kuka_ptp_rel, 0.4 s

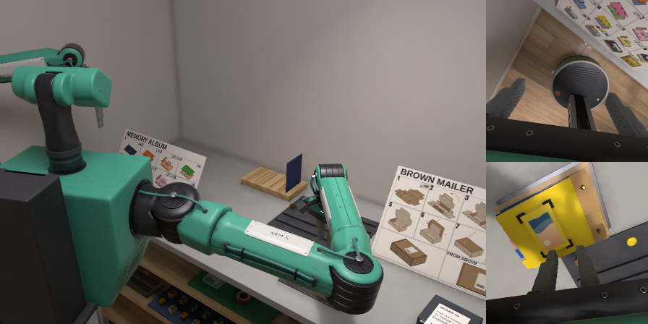R joints 112 107 -109 119 -96 93 -129, 353 -581 134, 4 -2 -100, 63 78 1, 26. L joints 134 48 -104 113 -56 97 -116, 454 211 395, 0 0 -100, 0 -100 0, 110. Torso joints 596. Base. Camera -703 -574 893, 87 20 -44, 22 -98 0

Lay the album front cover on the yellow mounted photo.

R: PTP_REL {A1 0.78, A2 -10.35, A3 3.54, A4 -2.72, A5 1.26, A6 -1.03, A7 36.97}
L: PTP_REL {A1 0.14, A2 -0.01, A3 0.08, A4 -0.07, A5 0.14, A6 0.14, A7 0.01}
SET_torso({t1 -1.4})
